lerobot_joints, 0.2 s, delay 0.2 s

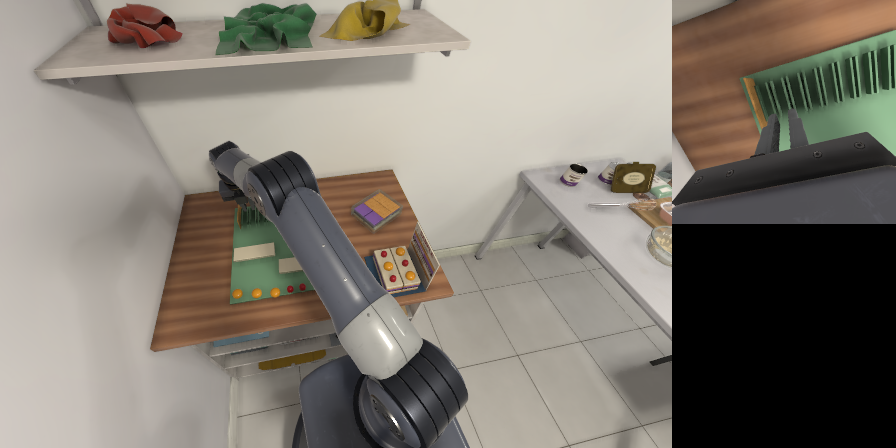R joints -22 70 37 -6 64 28, 697 239 83, 18 -3 -98, -7 -100 1, 15. Torso joints 510. Base. Head -16 50. Camera 16 134 741, 62 -17 -77, -27 -96 0
{"j1.pos": -22.2, "j2.pos": 69.6, "j3.pos": 37.2, "j4.pos": -5.8, "j5.pos": 64.2, "j6.pos": 28.1, "grip.pos": 14, "t1.pos": 509.8, "forward.pos": 0.0, "left.pos": 0.0, "turn_left.pos": 0.0, "pan.pos": -15.5, "tilt.pos": 49.9}

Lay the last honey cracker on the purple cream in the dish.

{"j1.pos": -25.0, "j2.pos": 75.6, "j3.pos": 26.5, "j4.pos": -5.2, "j5.pos": 68.5, "j6.pos": 31.3, "grip.pos": 14, "t1.pos": 509.8, "forward.pos": 0.1, "left.pos": 0.1, "turn_left.pos": 0.0, "pan.pos": -15.4, "tilt.pos": 49.9}
